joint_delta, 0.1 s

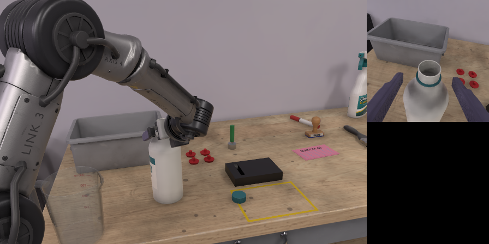R joints 46 5 21 104 86 47 61, 458 -224 183, 87 16 -47, 18 -98 -1, 80. Camera -249 -156 487, 92 -15 -36, -18 -98 -5

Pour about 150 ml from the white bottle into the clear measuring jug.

R488512521495537489460500
